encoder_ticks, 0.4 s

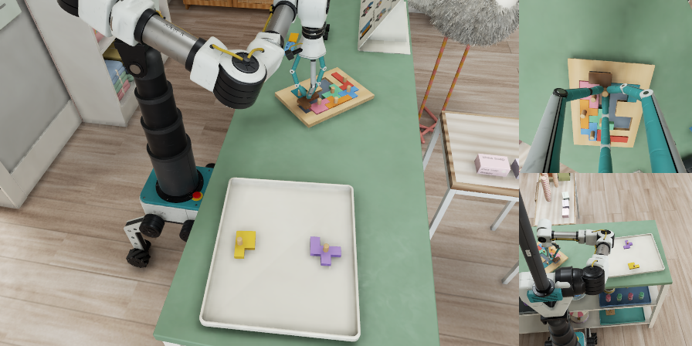R joints 68 18 -85 105 69 -93 -21, 499 56 875, 0 0 -100, -29 96 0, 8, tips 0 -11 199, 8 5 199, -9 5 198. Torso joints 411. Base. Camera 572 -977 1660, -15 65 -75, 98 19 -3
2827,2251,1075,3242,2830,989,1809,8,0,-11,199,8,5,199,-9,5,198,411,0,0,2048

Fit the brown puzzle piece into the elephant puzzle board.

2824,2253,1074,3242,2826,992,1808,0,0,1,195,-6,-4,193,6,-5,191,411,0,0,2048
